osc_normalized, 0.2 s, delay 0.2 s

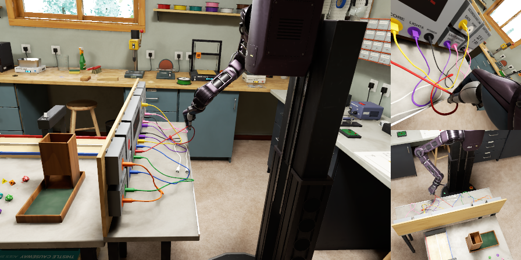R 269 -381 117, -6 -4 -100, 58 -82 0, 0, tips 14 34 106, 14 41 105, 5 37 57, -8 34 51, -18 34 46. Base. Camera 357 869 611, -9 -92 -38, -100 7 6

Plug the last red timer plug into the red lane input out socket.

[-0.001, -0.105, -0.005, -0.005, 0.009, 0.046, 1.00, 0.000, 0.000, 0.000, 0.000, 0.000, 0.000, 0.000, 0.000, 0.006, 0.001, 0.001, 0.006, 0.000, 0.000, 0.000, 0.000, 0.000, 0.000]
